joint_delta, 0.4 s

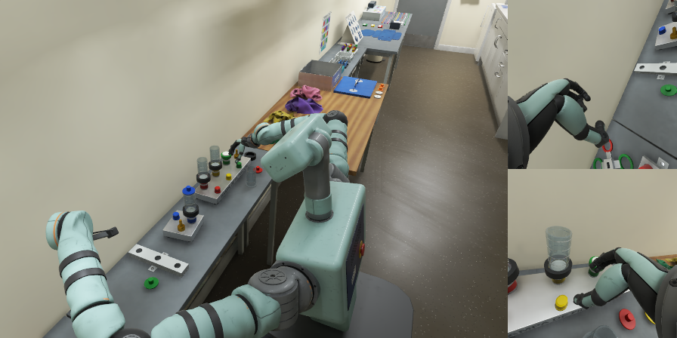R joints 61 104 -69 99 77 -31 94, 554 -503 933, 35 35 -87, 74 -67 3, 57, tips 13 6 104, 17 75 106, 3 76 105. L joints 90 84 -59 95 119 -78 32, 575 295 1076, 0 0 -100, -90 44 0, 29, tips 13 -11 91, 13 -68 92, 5 -36 62. Torso joints 195. Base. Camera -52 687 1764, 33 -76 -56, -91 -40 2

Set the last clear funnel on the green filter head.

R507537497554546407373499t500499500i500498500m500498500 L500500500500500500500499t500500500i500499500m500500500 B500500500
